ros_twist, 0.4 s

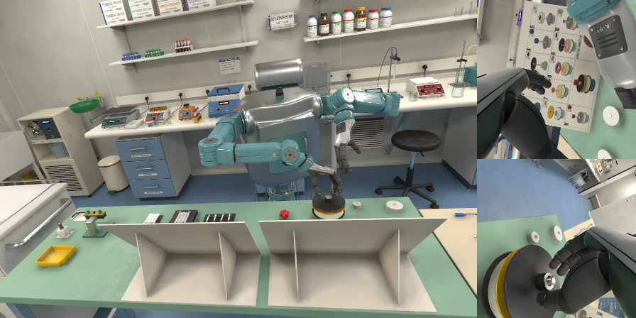R 537 -6 107, 34 5 -94, 3 100 6, 36, tips 15 22 124, 21 72 125, 4 73 126. L 580 62 243, 35 31 -88, -66 75 0, 96, tips 16 26 115, 22 -120 115, 4 -120 117. Base. Camera 1305 -445 715, -88 15 -44, 24 96 -14

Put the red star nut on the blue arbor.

right_twist: {linear: {x: 0.000, y: 0.000, z: 0.097}, angular: {x: 0.00, y: 0.00, z: 0.00}}
right_gripper: {position: 0.036}
right_thumb: {thumb_x: 0.000, thumb_y: 0.000, thumb_z: 0.000}
right_index: {index_x: 0.000, index_y: 0.000, index_z: 0.000}
right_middle: {middle_x: 0.000, middle_y: 0.000, middle_z: 0.000}
left_twist: {linear: {x: 0.000, y: 0.000, z: 0.000}, angular: {x: 0.00, y: 0.00, z: 0.00}}
left_gripper: {position: 0.096}
left_thumb: {thumb_x: 0.000, thumb_y: 0.000, thumb_z: 0.000}
left_index: {index_x: 0.000, index_y: 0.000, index_z: 0.000}
left_middle: {middle_x: 0.000, middle_y: 0.000, middle_z: 0.000}
cmd_vel: {linear: {x: 0.000, y: 0.000}, angular: {z: 0.000}}
